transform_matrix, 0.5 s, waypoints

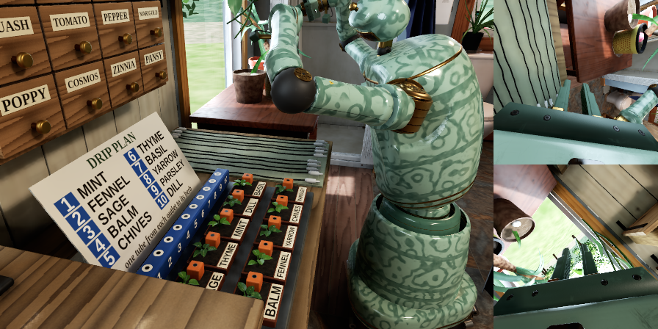R 525 -305 383, 93 8 -36, 14 83 54, 21. L 497 20 236, 12 -62 -77, -36 -75 55, 21. Base. Camera 350 1123 463, 20 -87 -44, -97 -22 -1
right matrix: -0.346 0.136 0.928 0.525 0.548 0.832 0.082 -0.305 -0.762 0.537 -0.363 0.383; gripper: 0.021
left matrix: 0.925 -0.363 0.116 0.497 -0.217 -0.752 -0.622 0.020 0.313 0.550 -0.774 0.236; gripper: 0.021
base: 0.000 0.000 0.000

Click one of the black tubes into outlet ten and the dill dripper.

right matrix: -0.344 0.136 0.929 0.524 0.542 0.836 0.079 -0.303 -0.766 0.531 -0.362 0.383
left matrix: 0.925 -0.363 0.116 0.497 -0.216 -0.751 -0.625 0.022 0.314 0.553 -0.772 0.236
base: 0.014 0.106 0.012
